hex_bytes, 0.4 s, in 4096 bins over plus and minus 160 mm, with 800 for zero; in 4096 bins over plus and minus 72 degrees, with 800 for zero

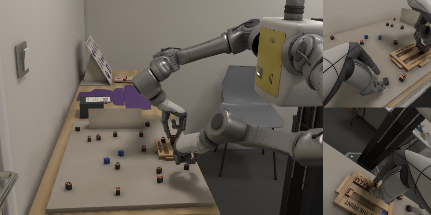R 58 506 1248, 0 100 0, 99 0 12, 4, tips 16 35 134, 17 64 136, 7 48 74, -11 44 65. L 97 516 1064, 7 86 50, 99 0 -13, 10, tips 15 -32 135, 17 -69 136, 7 -47 80, -11 -44 71. Base. Camera 577, 1 31 95, 100 -3 0

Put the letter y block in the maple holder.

816803805800800800FFF80080080080080080080080080080080080080D7FF80D800800800E71800800800800800800800800800800800800800800800
